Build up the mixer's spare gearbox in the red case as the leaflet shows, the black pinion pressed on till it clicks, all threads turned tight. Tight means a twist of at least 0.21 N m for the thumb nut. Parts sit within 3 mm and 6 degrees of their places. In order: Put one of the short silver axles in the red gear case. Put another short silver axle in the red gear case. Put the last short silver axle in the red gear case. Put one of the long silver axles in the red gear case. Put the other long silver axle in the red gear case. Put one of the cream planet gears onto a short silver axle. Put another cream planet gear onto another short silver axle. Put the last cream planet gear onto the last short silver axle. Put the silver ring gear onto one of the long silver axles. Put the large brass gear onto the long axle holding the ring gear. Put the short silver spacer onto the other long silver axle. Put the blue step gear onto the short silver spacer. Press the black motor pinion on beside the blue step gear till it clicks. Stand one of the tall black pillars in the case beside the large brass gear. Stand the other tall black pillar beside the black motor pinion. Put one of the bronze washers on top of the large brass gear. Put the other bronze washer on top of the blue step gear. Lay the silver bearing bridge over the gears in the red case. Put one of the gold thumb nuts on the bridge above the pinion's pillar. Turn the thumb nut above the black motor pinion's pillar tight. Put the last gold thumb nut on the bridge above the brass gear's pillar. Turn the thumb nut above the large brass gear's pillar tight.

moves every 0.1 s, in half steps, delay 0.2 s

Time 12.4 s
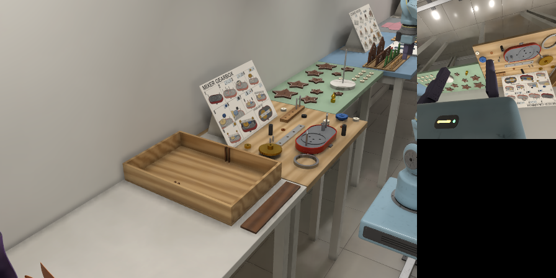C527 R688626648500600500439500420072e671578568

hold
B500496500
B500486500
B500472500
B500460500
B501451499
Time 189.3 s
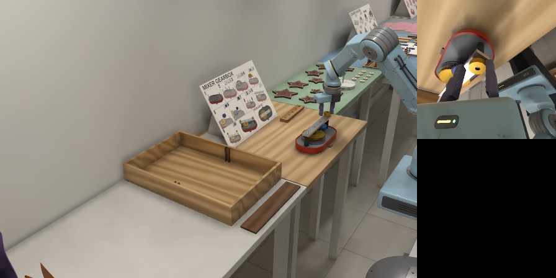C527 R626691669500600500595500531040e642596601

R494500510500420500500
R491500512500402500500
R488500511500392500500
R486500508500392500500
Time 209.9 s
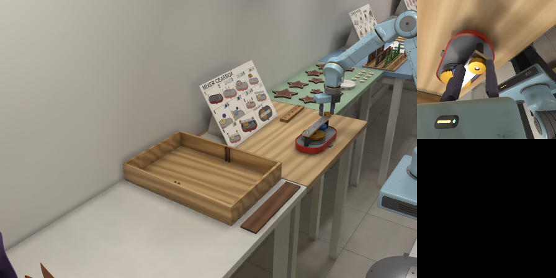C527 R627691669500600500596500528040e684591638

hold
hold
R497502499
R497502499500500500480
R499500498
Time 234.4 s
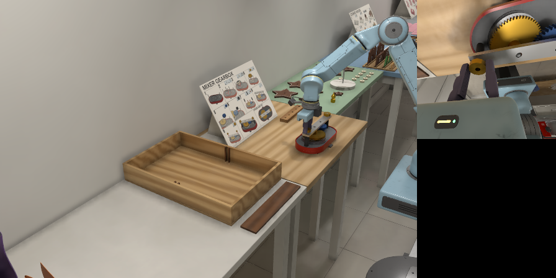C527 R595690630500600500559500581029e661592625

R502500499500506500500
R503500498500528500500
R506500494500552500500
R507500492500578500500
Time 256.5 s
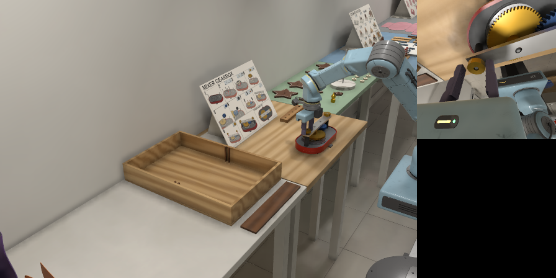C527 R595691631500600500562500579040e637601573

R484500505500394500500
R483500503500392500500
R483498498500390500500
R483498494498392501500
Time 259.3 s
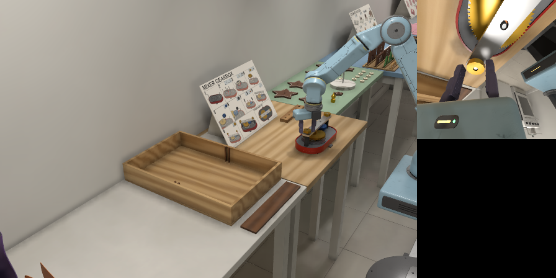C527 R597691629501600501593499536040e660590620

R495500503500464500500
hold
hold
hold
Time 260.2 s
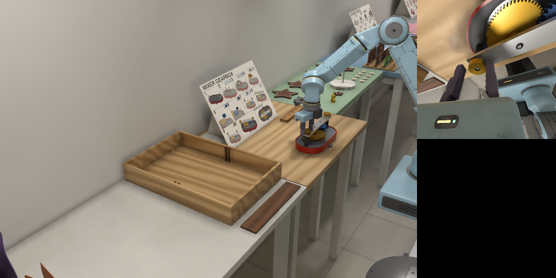C527 R595692630500600500578500562032e661592623

hold
hold
R500500500500504500500
R501500497500526500500
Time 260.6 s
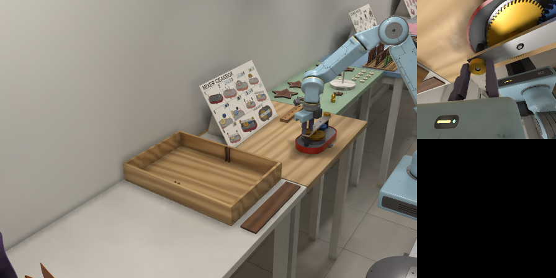C527 R595692630500600500578500562028e661592623

R503500494500552500500
R504500491500580500500
R503500489500598500500
R502500487500606500500
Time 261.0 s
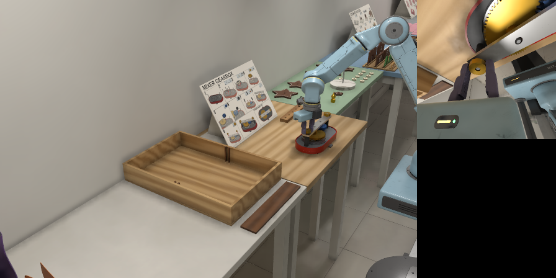C527 R596692629500600500592500538028e660591620

R499500487502608499500
R496500489502608499500
R494500490500610500500
R492500491500608500500
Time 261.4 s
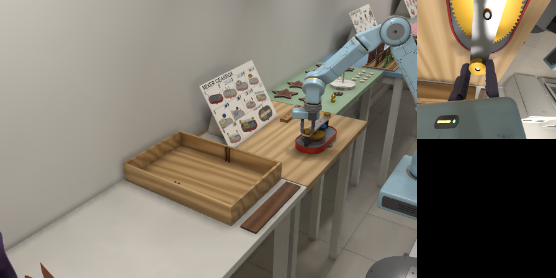C527 R596692626500600500591500459028e658589613

R489500493502608499500
R488500495502610499500
R487500498500610500500
R487500501500608500500
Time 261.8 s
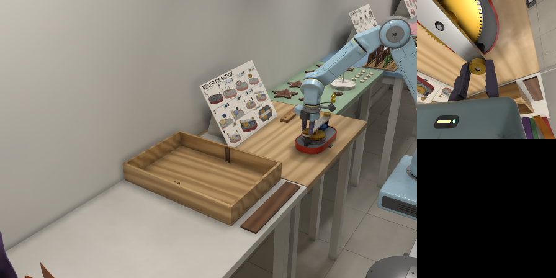C527 R594692624500600500532500405028e655589606

R488500503502610499500
R490500506502608499500
R491500508502608499500e479508468
R493500511502610499500e479508468
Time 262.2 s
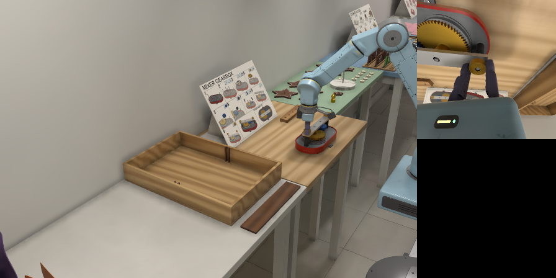C527 R591692624500600500451500413028e651591601

R494500513502608499500e481508472
R496500514502610499500e481508472
R499500514502608499500
R503500512500610500500
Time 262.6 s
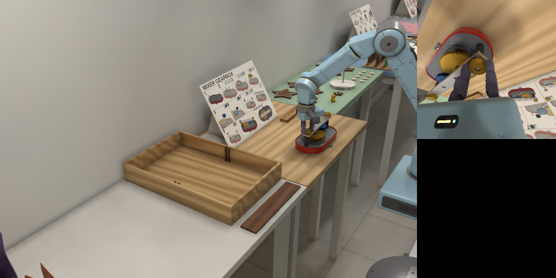C527 R589692627500600500403500477028e647592595

R505500513500608500500
R507500512500606500500
R509500511500608500500
R511500507500610500500
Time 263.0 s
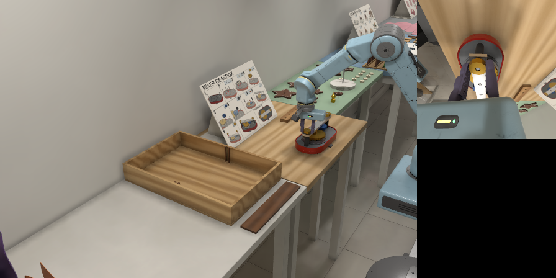C527 R590692630500600500417500556028e643594589

R512498505499608498500
R513498502499608498500
R513498499500606500500
R511498498500596500500
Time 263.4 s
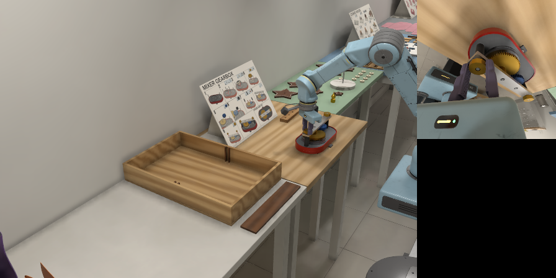C527 R592692631500600500486500599028e640597581

R510498497500580500500
R507498496500566500500
R504498495500554500500
R502498496500544500500
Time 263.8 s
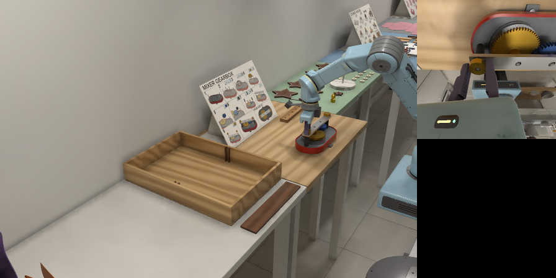C527 R594692631500600500552500585028e637600573

R502498496500540500500
R502498496500534500500
R501498497500528500500
R499498498500516500500
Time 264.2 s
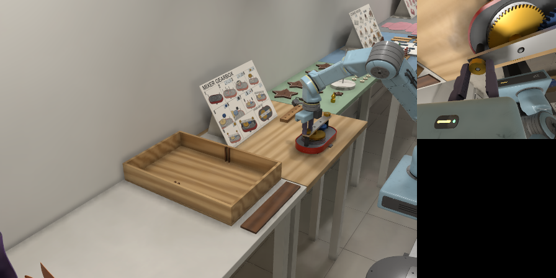C527 R595692630500600500577500563028e635603569

hold
hold
R501498497500510500500
R501496497500518500500
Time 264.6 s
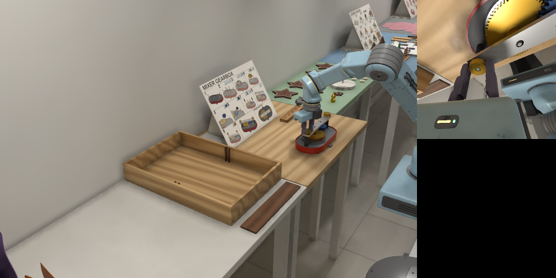C527 R596692630500600500583500556028e634604568

R501496497500512500500
R499496498500504500500
hold
hold
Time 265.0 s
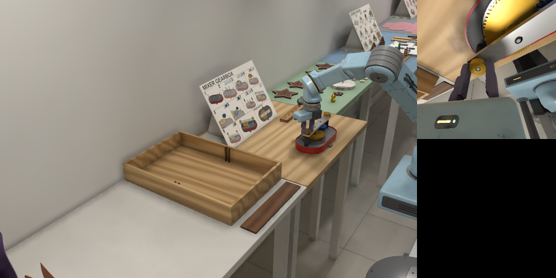C527 R596692629500600500588500548028e634605567

R501496497500518500500e486522476
R501496495499532503500e475540457
R500496496501522502500
R499496498500506500490
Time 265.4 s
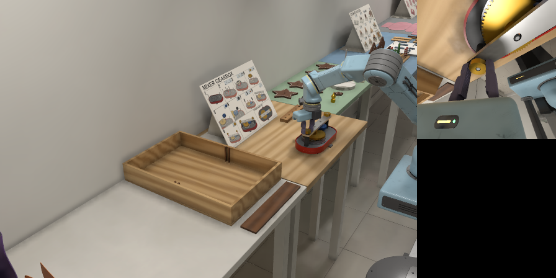C527 R596692629500600500593500537027e631609562

hold
hold
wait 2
R501496497500518500500e485526479
R502496496500534500500e473548465
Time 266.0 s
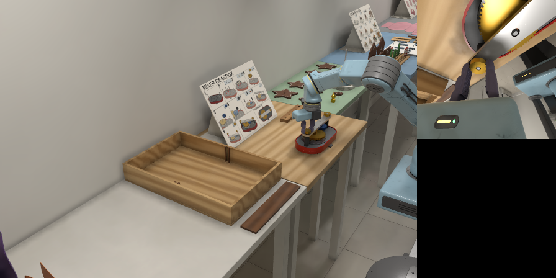C527 R596692629500600500594500534027e630610561

R501496497500524500500
hold
hold
R500496500500504500511
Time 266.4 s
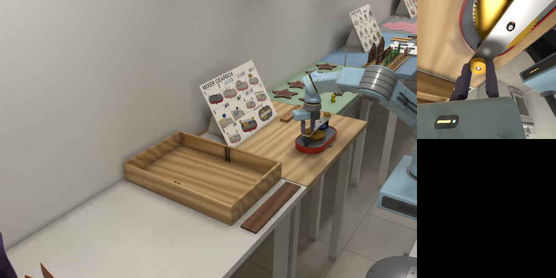C527 R596692628500600500598500520027e627617557

hold
hold
hold
hold
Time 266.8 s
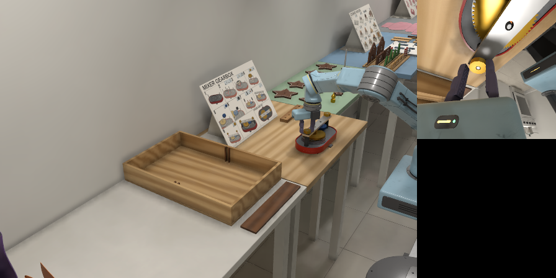C527 R596691628500600500598500519038e627617556

hold
R502498499e496508493
R504496500e494514490
R504484500e496512489
R503466501e497510488
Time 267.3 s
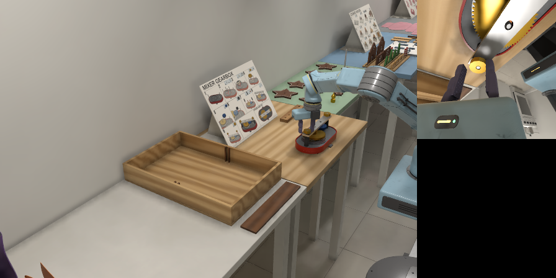C527 R596691628500600500598500518038e626618555

R502442499e505500488
R503422498e511492491
R510404497e525470495
R519402493e532464495
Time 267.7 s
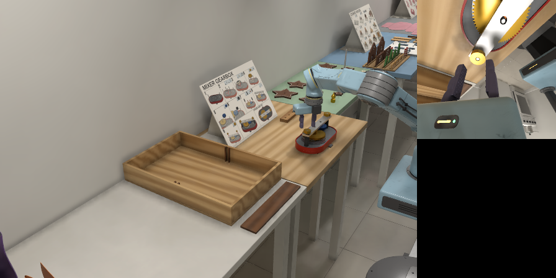C527 R597681628500600500598500519038e627618553

R539414487e537466483
R556438477e545466474
R569468471
R573492471
